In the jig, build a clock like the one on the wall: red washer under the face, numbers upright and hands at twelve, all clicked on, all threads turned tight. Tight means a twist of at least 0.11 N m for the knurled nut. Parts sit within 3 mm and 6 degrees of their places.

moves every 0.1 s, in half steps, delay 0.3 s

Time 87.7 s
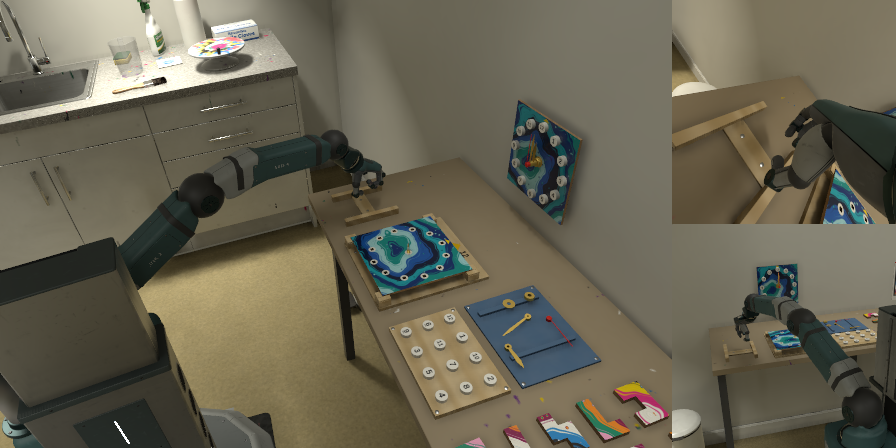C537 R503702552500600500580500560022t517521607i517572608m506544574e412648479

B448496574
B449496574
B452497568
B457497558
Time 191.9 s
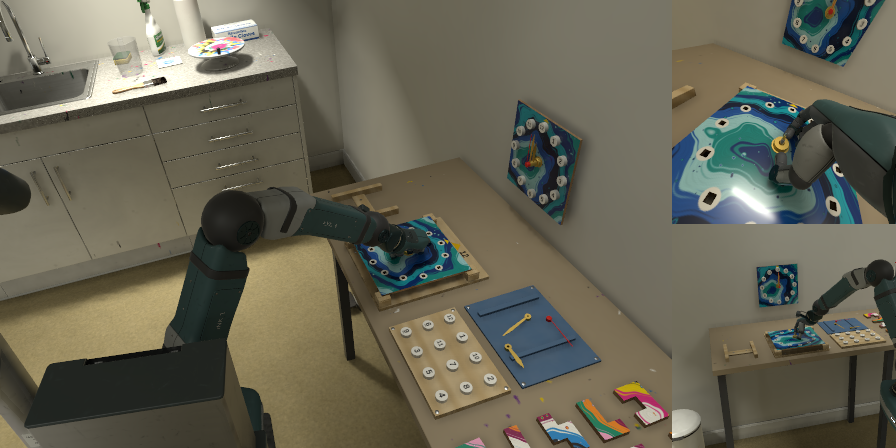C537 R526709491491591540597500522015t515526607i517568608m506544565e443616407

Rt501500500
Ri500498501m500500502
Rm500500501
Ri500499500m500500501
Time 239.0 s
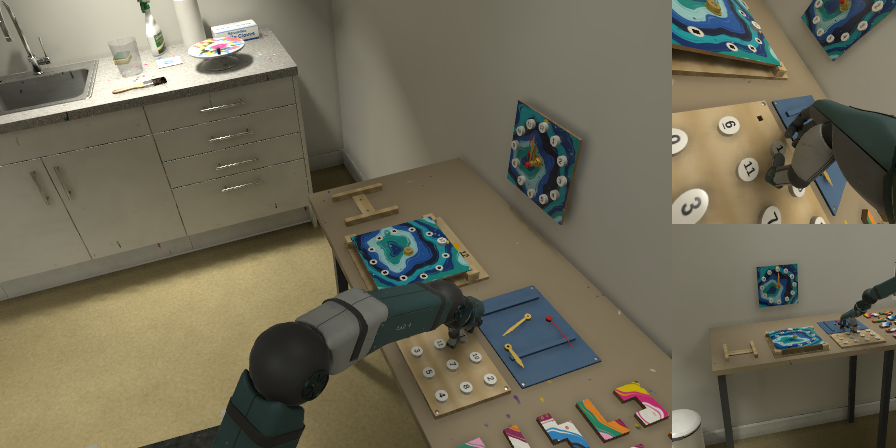C537 R549713426500600500570500572017t517524607i517570608m506543574e469622344

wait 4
Rt500504499i500495500
hold
Rt500504500
Ri501495500
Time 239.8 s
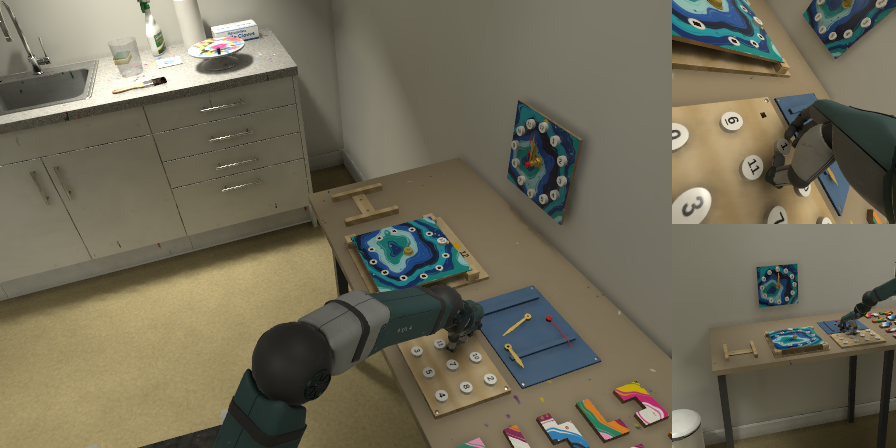C537 R549715425500600500570500572017t517524607i517570608m506543574e470623344

Ri500495500
Rt500497500i501495500
Rt500499499i500499499m500500499
Rt500501499m500500497
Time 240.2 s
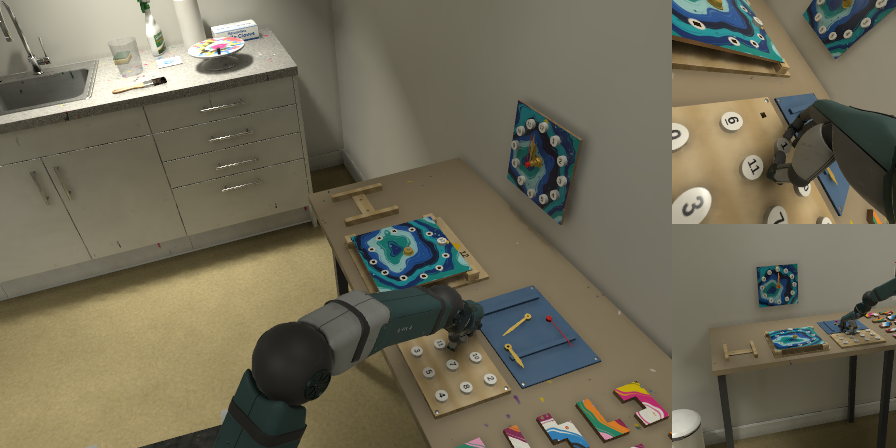C537 R549715425500600500570500572011t517528607i518564608m506543574e470623344

Rt501504499i500499499
Rm500500497
Rm500500497
hold
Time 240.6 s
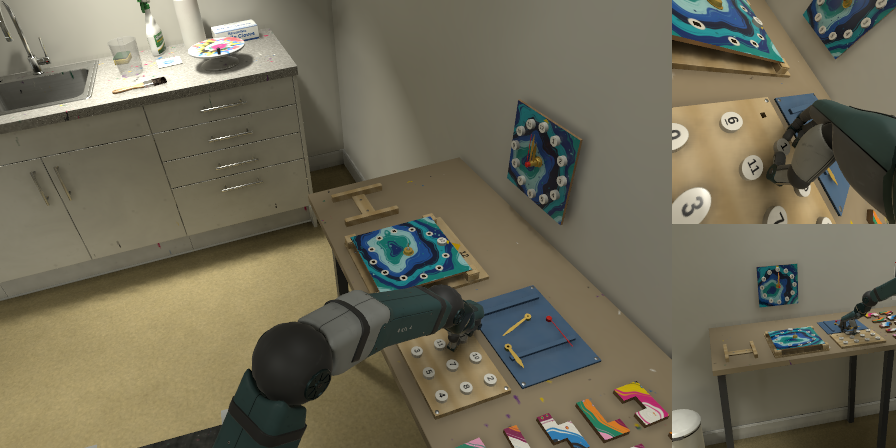C537 R549715425500600500570500572011t517527606i518563607m506543573e470623344

Rm500500498
R488496510
R488486510
R489468509
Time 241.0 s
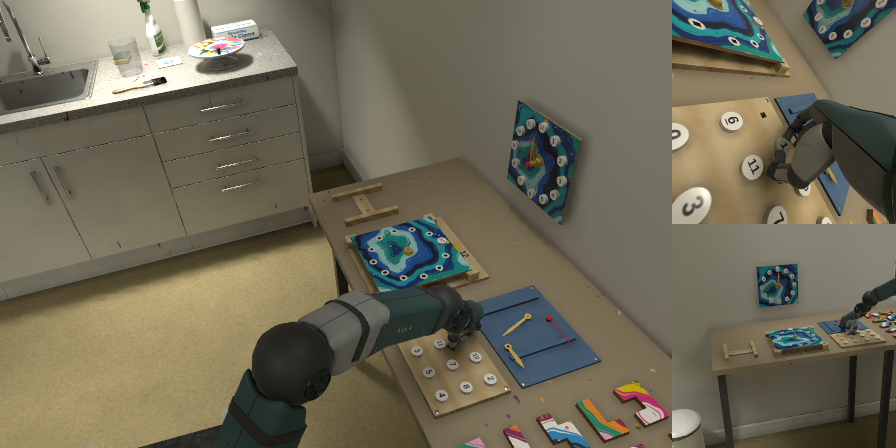C537 R549715425500600500570500572009t518529606i518563608m506543569e470623344

R489448509
R496436516
R510432531
R529448549
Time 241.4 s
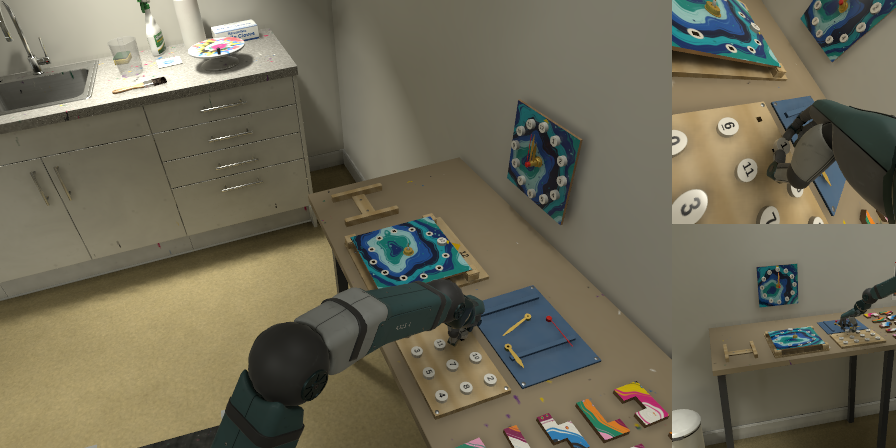C537 R549710426500600500570500572009t518529606i518563608m506543569e469622344

R548472566
R549492568
R537500557
R517500535
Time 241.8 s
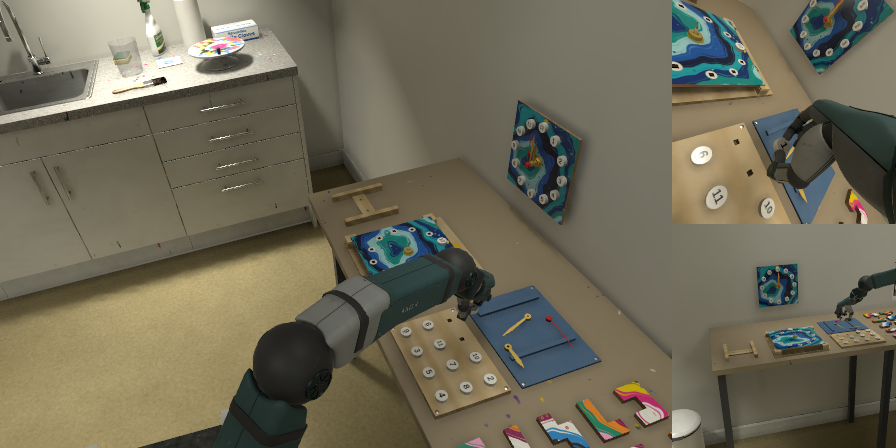C537 R555698432500600500570501572009t518529606i518563608m506543569e470623345

R499500518
hold
hold
Rt499500500i501497499
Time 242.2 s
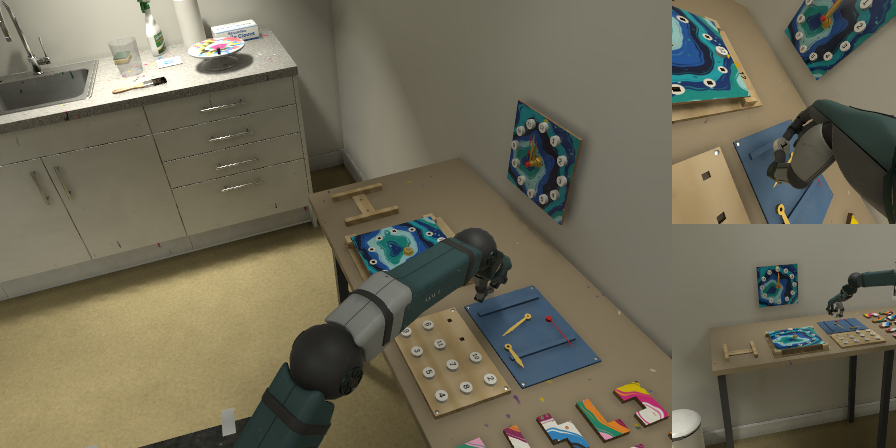C537 R565697441499600499570501572009t518529606i518563608m506543569e479635354

hold
hold
R485502505
hold
hold
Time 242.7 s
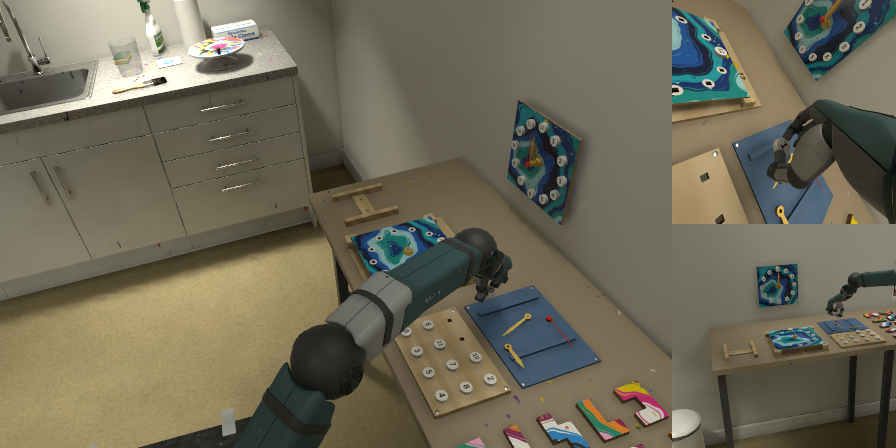C537 R565697441500600500570500572010t518529607i518563608m506543569e479635354

hold
B503500500
B513500500
B527500500
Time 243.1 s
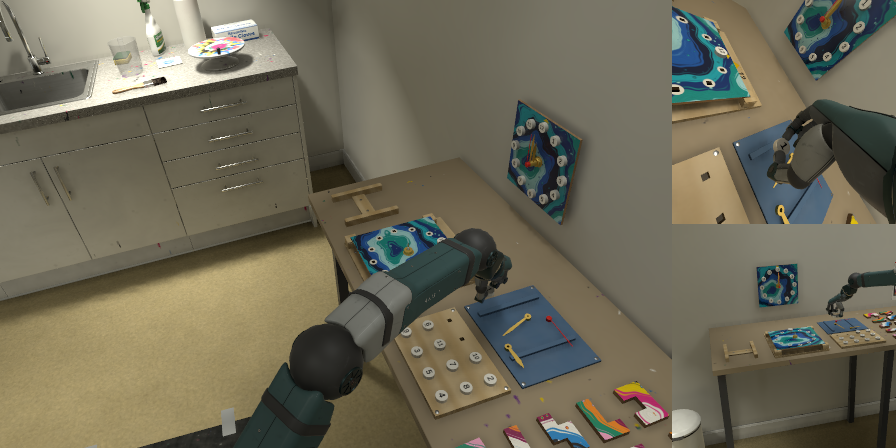C537 R564697441500600500570500572010t517528607i518563608m506543569e479635354

B541500500
B552500501
B558500501
R488502508 B561500501
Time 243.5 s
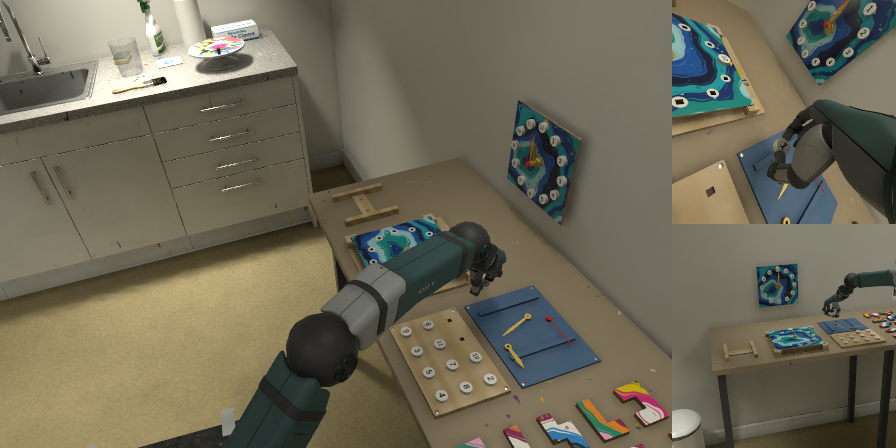C537 R562697448500600500570500572010t517528607i518563608m506543569e478635359

B560500500
B556500500
B547500500
B536500500
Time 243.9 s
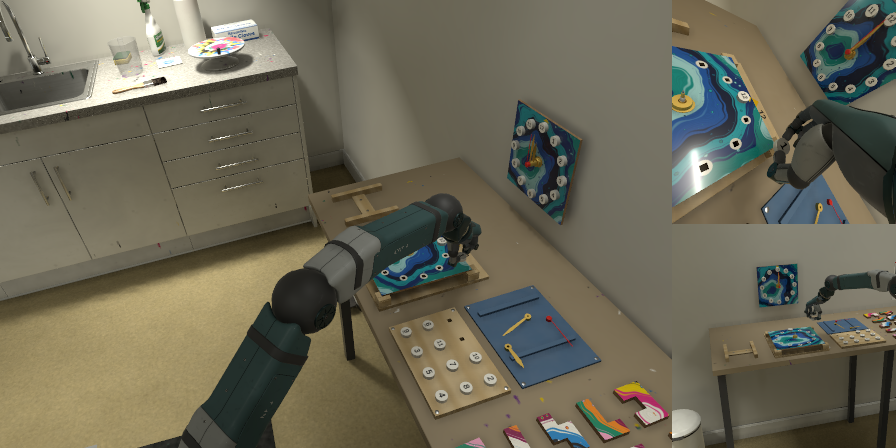C537 R555697472500600500570500572010t517528607i518563608m506543569e470635382

B523500500
hold
hold
hold
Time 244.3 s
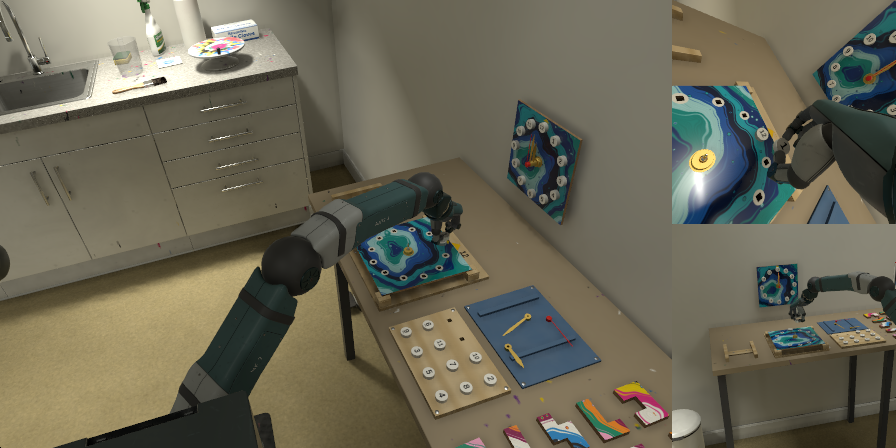C537 R549697490500600499570500572010t517528607i518563608m506543569e464635402

hold
hold
hold
R487516496499502499500
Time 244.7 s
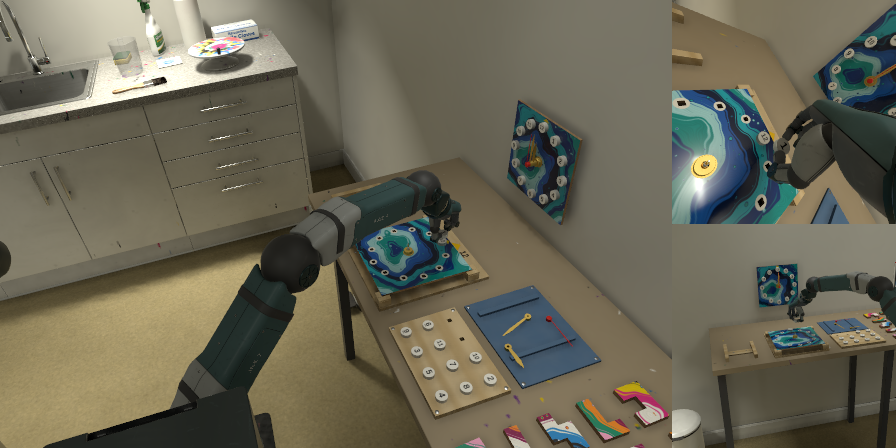C537 R549697491500600500570500572010t517528607i518563608m506543569e463635404

R491532489499504499500
R495536485501506499500
R495534487
R493528493
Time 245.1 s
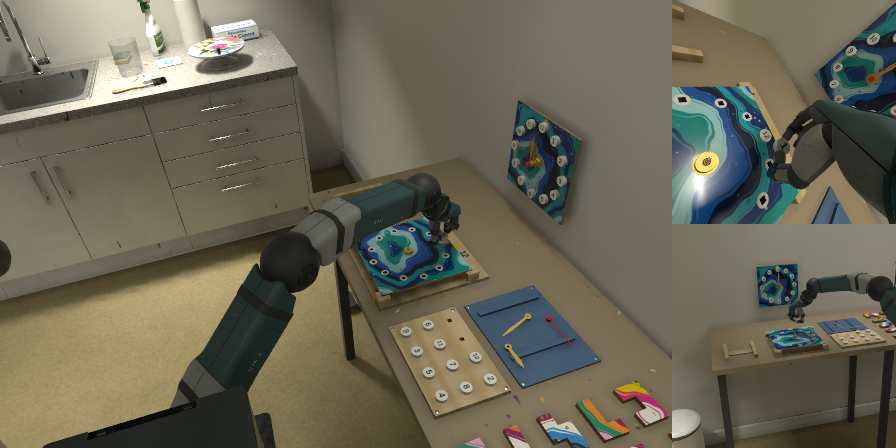C537 R549699489500600499570501571010t517528607i518563608m506543569e463634403

R492526500499502499500
hold
R489506506
hold
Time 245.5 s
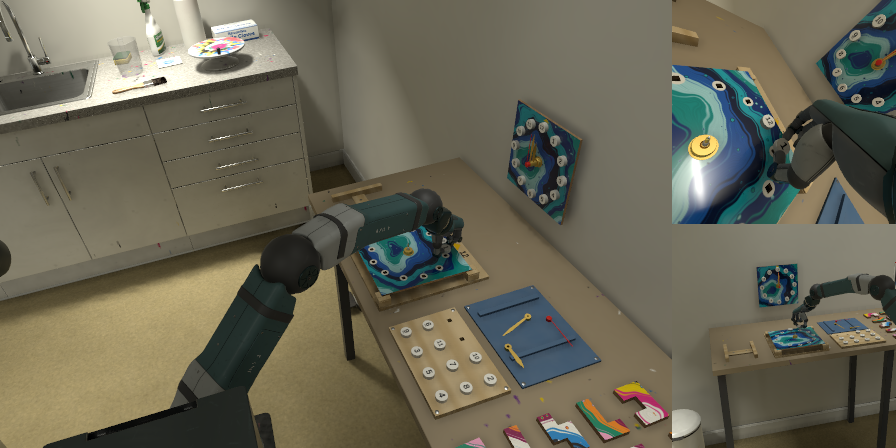C537 R550706486500600500572500570010t517528607i518563608m506543569e464633402

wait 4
R486504506
R486508506
R488508508
R488508508
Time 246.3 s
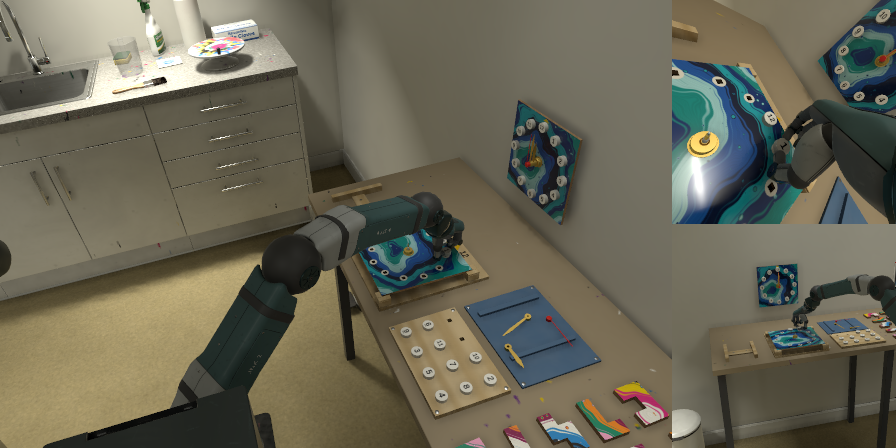C537 R550707486500600500572500570010t517528607i518563608m506543569e464634402

hold
hold
hold
Rt501506497i501493496
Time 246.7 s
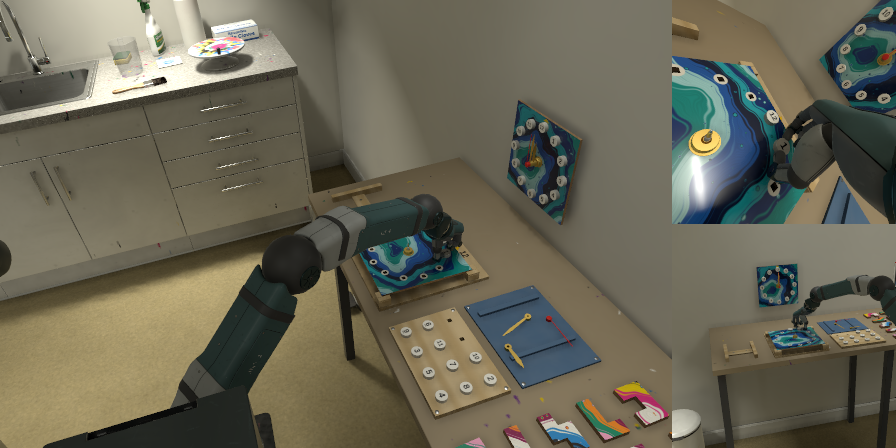C537 R550709486500600500572500570010t517528607i518563608m506543569e464634402

Rt502513494i502487493m500501499
Rt503520490i504481488m500501498
R488502508t502520490i504480488m500500497
R488506508t502521489m500500497
R488510508i504479488m500500497
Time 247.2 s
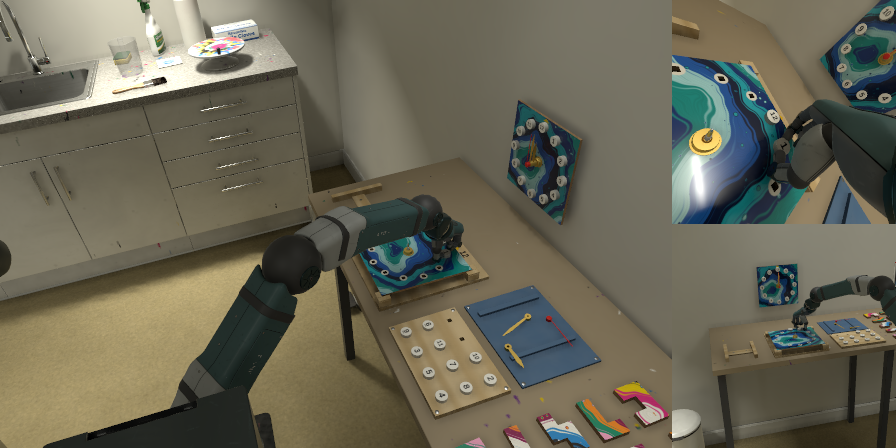C537 R550709486500600500572500570009t518529607i518563608m506544568e464634402

R488514508
R488518508
R488524508i504479487m500501498
R488526508
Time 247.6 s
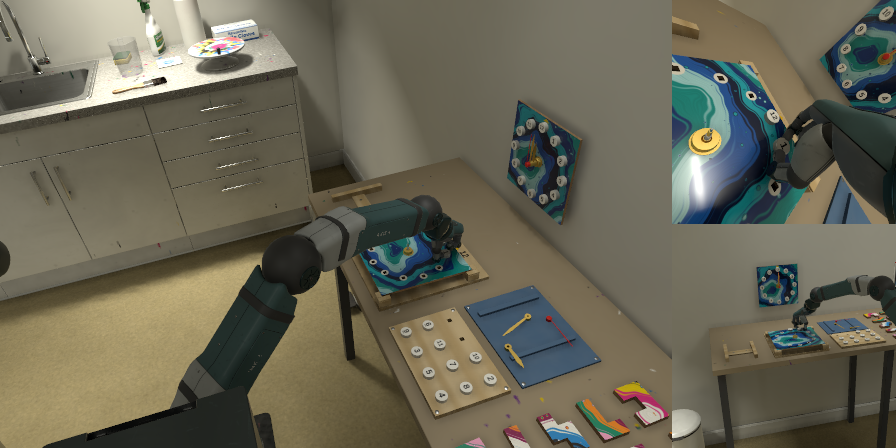C537 R550709486500600500572500570009t518529607i518563608m506544565e464634402

R488526508
hold
hold
R489514506t501511496i502488495
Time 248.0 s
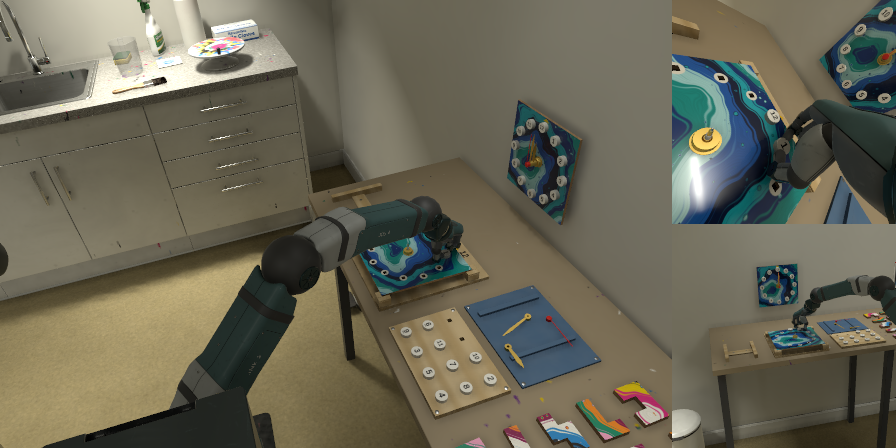C537 R550709486501600501572499570010t518529606i518563608m506545563e464634402

R489504506t500500501i500499500
R488500508t500498500i500502500
R488494508t500495500i500504500
R489472506t499492500i499508499m500499503
R487450505t499494500m500499506
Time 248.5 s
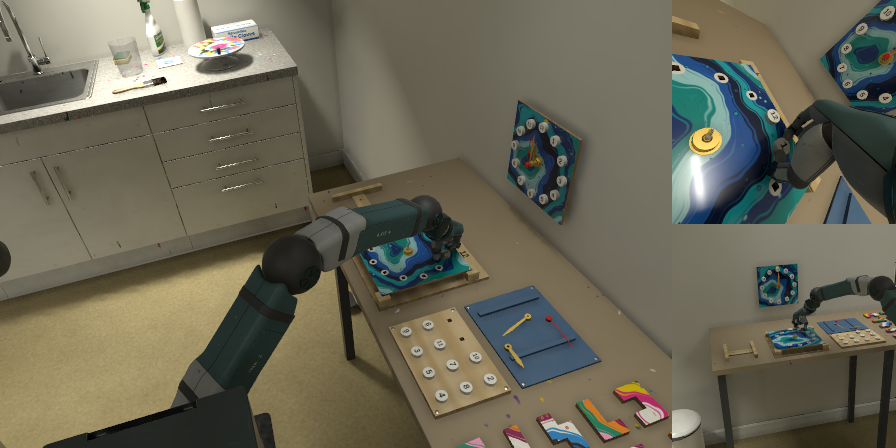C537 R550709486500600500572500570010t518529607i518563608m506545562e464634402

R483448501t499498500
R479458496i500501500m500500506
R470476483m500500506
R458490466499502499500i500499500
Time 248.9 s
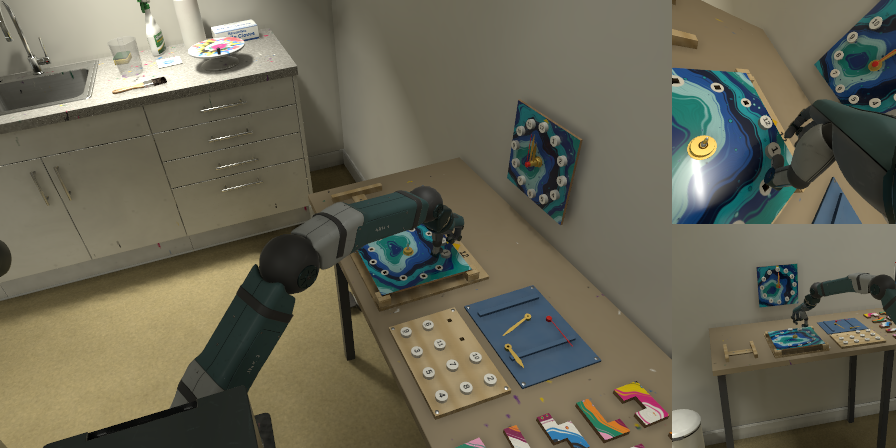C537 R550702486500600500572500570021t517522607i517571608m506544566e463633402

R444496445499504499500m500500504
R435498434
R439498443499504499500
R452500461
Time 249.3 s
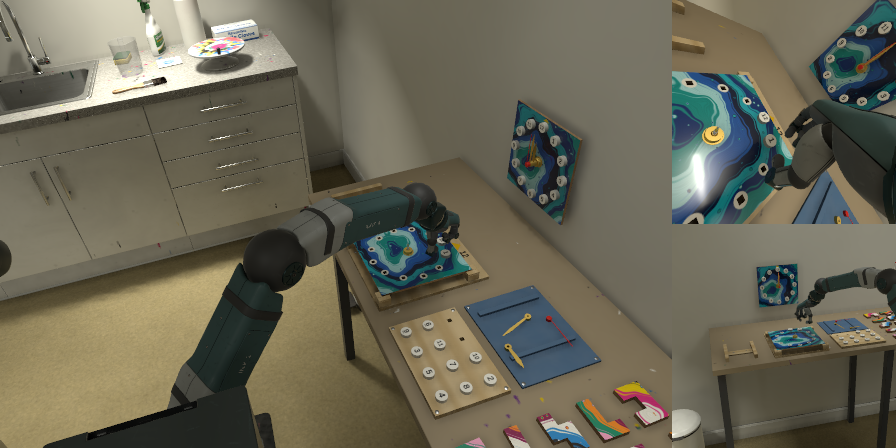C537 R545698479500600500572500569020t517523607i517571608m506544573e459627397

R470502483
hold
hold
hold
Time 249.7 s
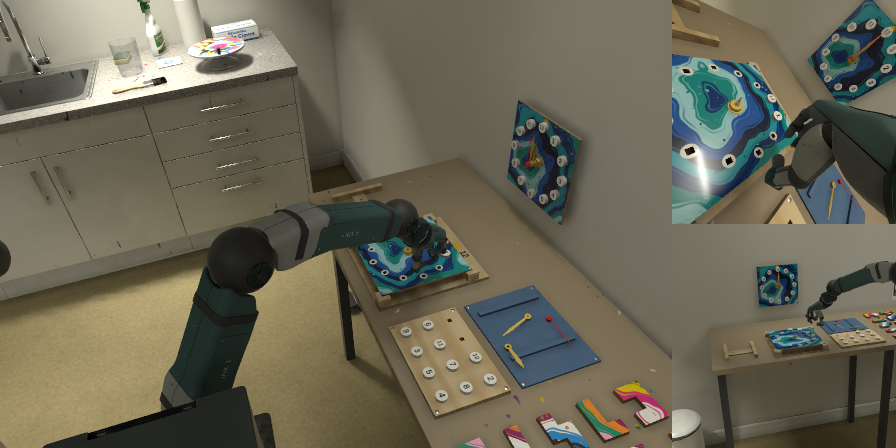C537 R535697466501600500573499568019t517523607i517571608m506544574e449617386

hold
R489500509
R490500510
hold
hold
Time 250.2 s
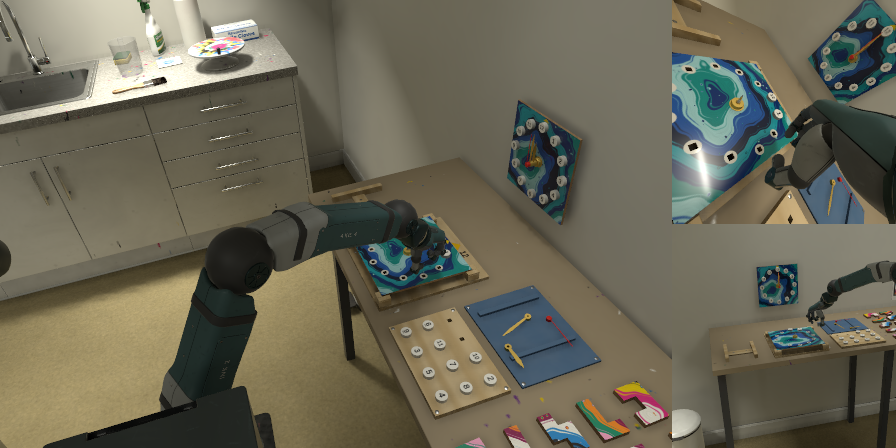C537 R535697466500600500573500568019t517523607i517571608m506544574e448616386

hold
B497500500
B489500500
R489500506500502500500 B477500500
B465500500
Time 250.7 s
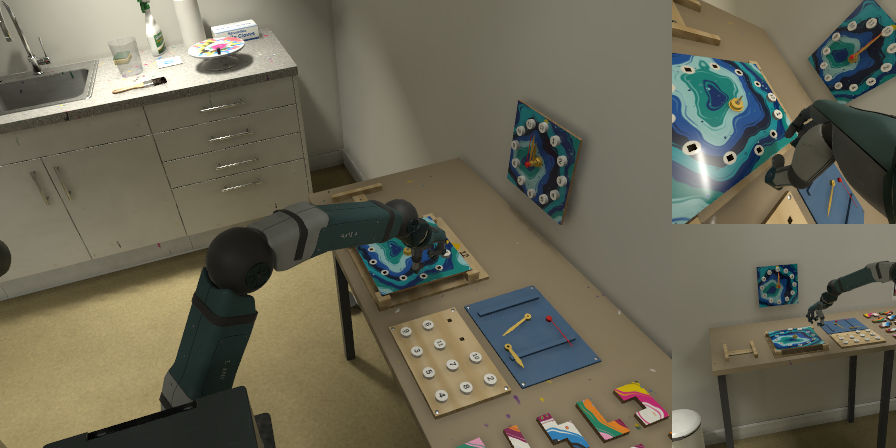C537 R536697466500600500573500568019t517523607i517571608m506544574e449616386

B454500500
B446500499
B440500499
R489500509 B437500499
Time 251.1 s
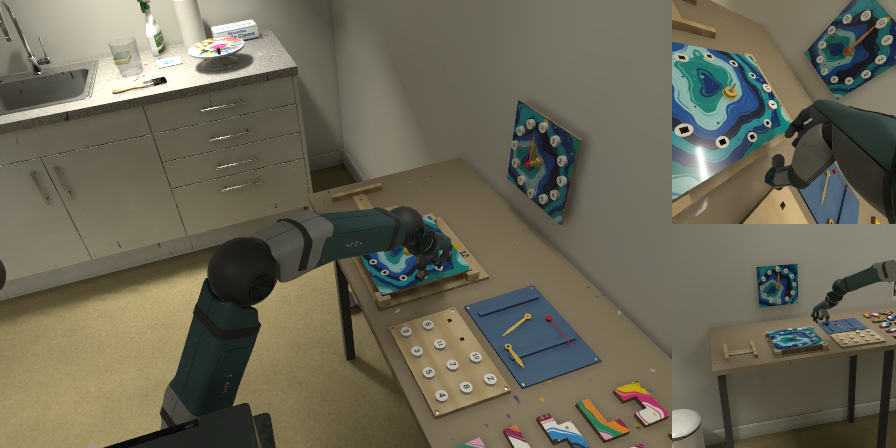C537 R538697458500600500574500568019t517523607i517571608m506544574e451616377

B435500500
B436500500
B439500500
B446500499
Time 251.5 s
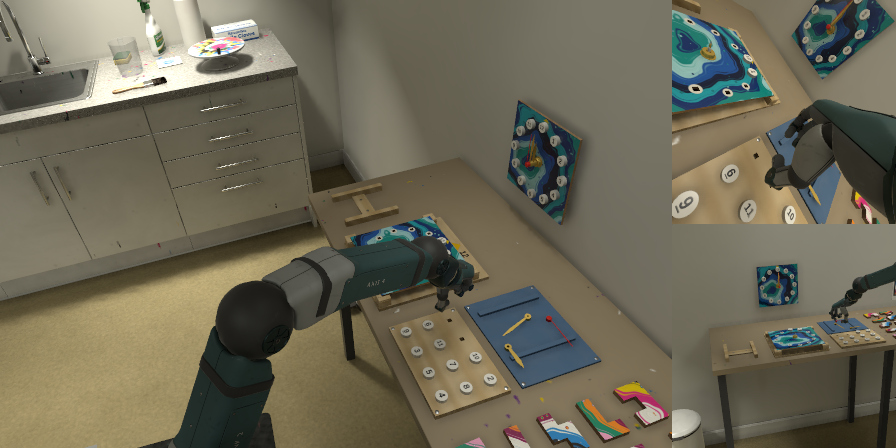C537 R546697434500600500574500567019t517523607i517571608m506544574e459616354

B454500499
B464500500
B475500500
B487500500
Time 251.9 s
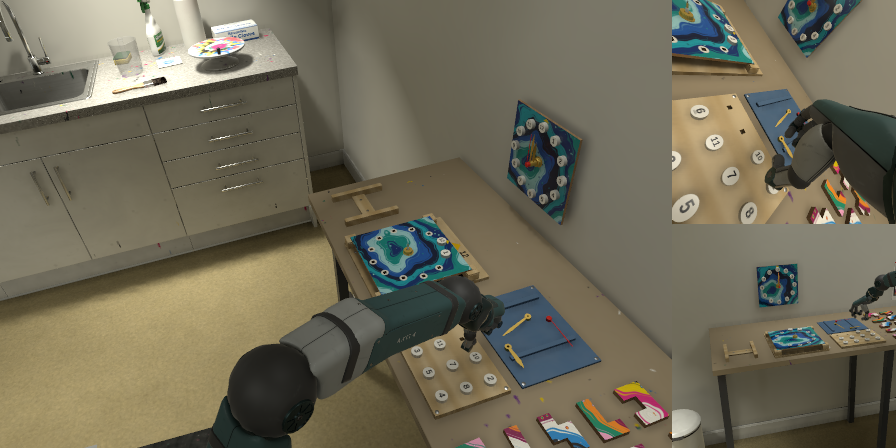C537 R554697409500600500574500567019t517523607i517571608m506544574e467616329

hold
hold
hold
hold
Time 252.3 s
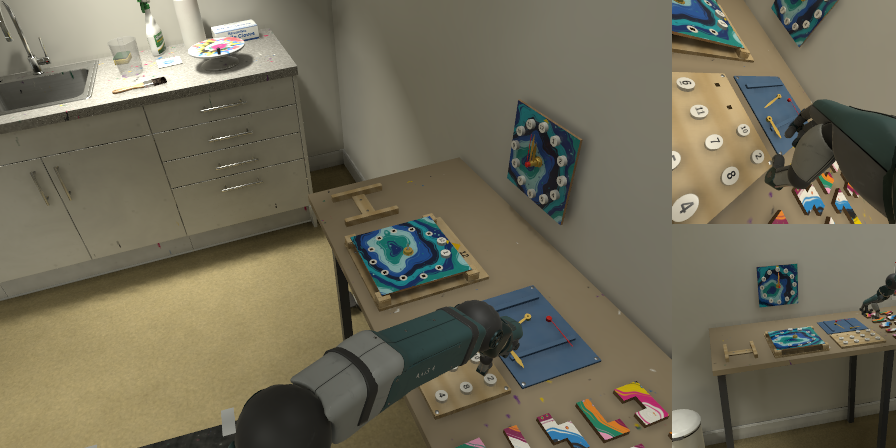C537 R558697397500600500574500567019t517523607i517571608m506544574e470616317

R488502508
hold
hold
hold
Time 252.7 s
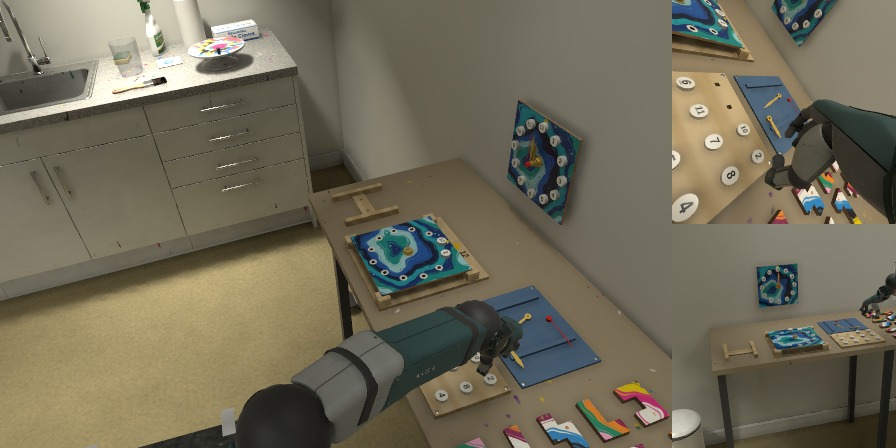C537 R558697398500600500574500567019t517523607i517571608m506544574e470616318

hold
R488522510
R486546512t500502499i500498499m500500498
R488564513t500500499i500499500m500499500
R489570512499500499500t500502499i500498499m500500499
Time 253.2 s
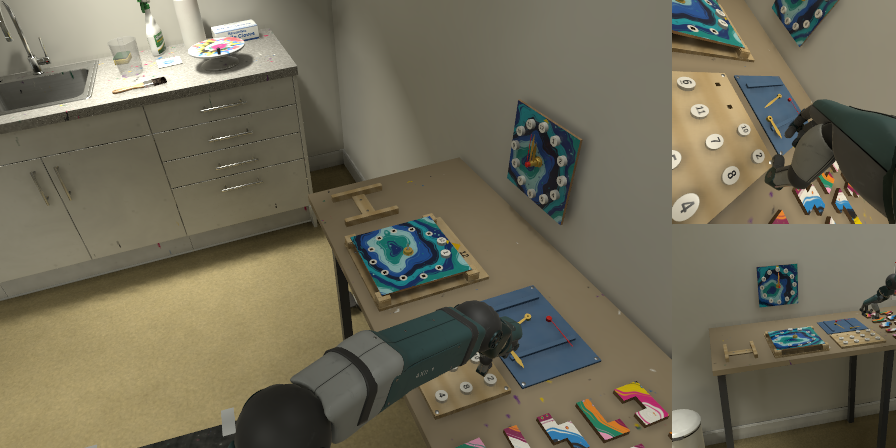C537 R557698398500600500574500567019t517523607i517571608m506544574e470616318

R488562510t500501500i500500501m500500501
R488544510
R488522508t500500501
hold
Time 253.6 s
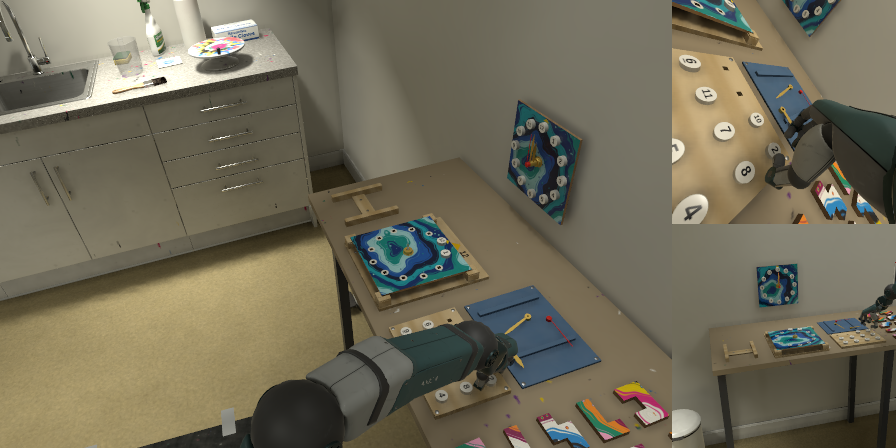C537 R557711398500600500574500568017t517524606i517569607m506544574e474619321

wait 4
R490500507
hold
hold
hold
